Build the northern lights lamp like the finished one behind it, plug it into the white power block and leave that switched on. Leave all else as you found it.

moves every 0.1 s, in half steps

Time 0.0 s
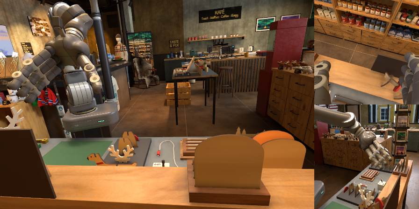C519 R436516353505566425401495489152t500408676i530590678m500590678r470590678e379452485

hold
Ri500503499r500503499
Ri500513494r500513494
Ri500520490r500520490
Ri500528482r500528482
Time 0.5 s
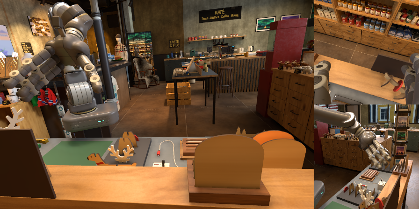C519 R436516353505566425401495489152t500408676i530605672m500590678r470605672e379452485

Ri500522485r500522485
Ri500515489r500515489
Ri500508494r500508494
hold
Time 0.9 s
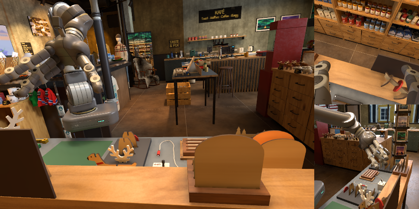C519 R436516353505566425401495489152t500407676i530624657m500590678r470624657e379452485

hold
B497500503
Ri500501499r500501499 B488500512
B476500523
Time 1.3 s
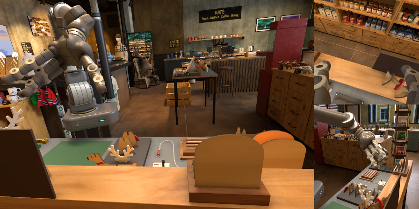C519 R438517357506566425401495487152t500407676i530624658m500590678r470624658e378452487

B464499534
R500498506 B454498544
Ri500502498r500502498 B447497551
R500498502 B441497556
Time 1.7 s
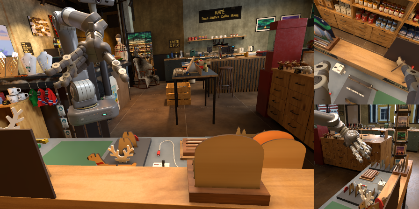C519 R450517386517566427404495473152t500407676i530623658m500590678r470623658e372452504

B437497559
R498498502 B436496560
B437496560
B441497555
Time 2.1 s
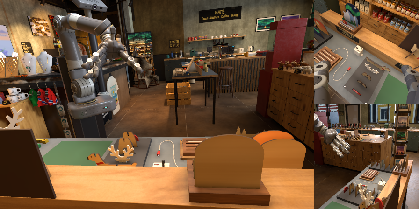C519 R457516427530566431410495456152t500407676i530623659m500590678r470623659e359452528

B447497549
B454498543
B464499533
R500502496 B475499523
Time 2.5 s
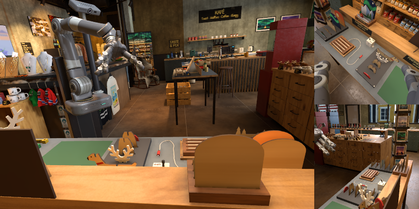C519 R457516455538566435416495445152t500407676i530623659m500590678r470623659e347452544

B487499513
R502502494 B499500505
B509500507
B519500516
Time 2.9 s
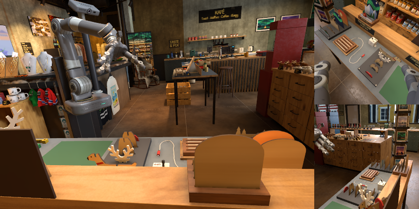C519 R460516456540566436418495443152t500407676i530623659m500590678r470623659e346452545

B528500525
R502500502 B537501533
R502502500 B545501539
B552502542
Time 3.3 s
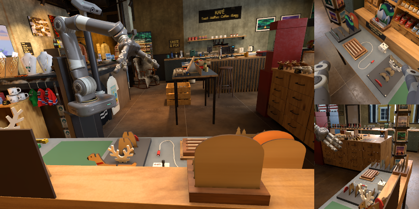C519 R481516456546566440424495436152t500407676i530623659m500590678r470623659e357452535

B557502547
R502500500 B562503550
R502500502 B566503552
B567503553
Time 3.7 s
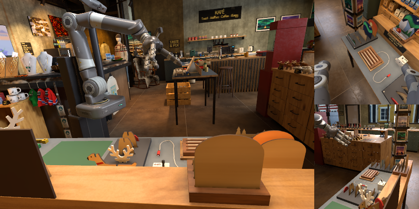C519 R515516459554566448435495425152t500407676i530623659m500590678r470623659e379452518

B567503554
B566504554
B564503551
B560503546
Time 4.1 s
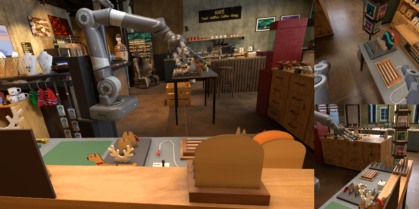C519 R549517468562566457447495415152t500407676i530623659m500590678r470623659e406452505

B555503543
B548502538
R498498500 B540502530
B532501525
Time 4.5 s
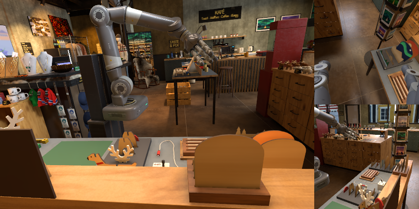C519 R572517478566566465458495410152t500407676i530623659m500590678r470623659e427452497

B523501517
R498498498 B514501510
hold
hold
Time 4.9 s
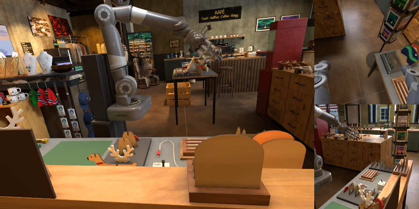C519 R577516480567566467460495409152t500407676i530623659m500590678r470623659e434452496

hold
hold
hold
hold
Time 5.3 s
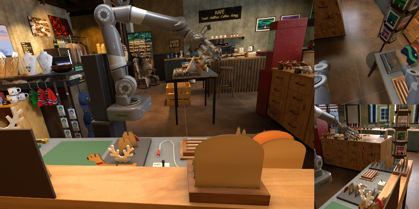C519 R577516480567566467460495409152t500407676i530623659m500590678r470623659e434452496

R517514463484486515500 B500500500
R534530427471472529500
R541538415467466535500
R533536419467466533500
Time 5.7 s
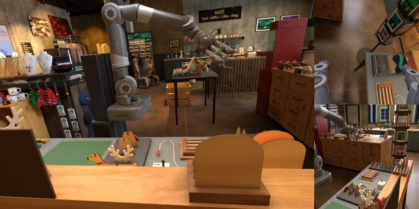C519 R584523465559573466483470406152t500407676i530623659m500590678r470623659e444451495

R528532425471466533500
R526534425473466533500
R526536425475466535500
R522536429477464535500
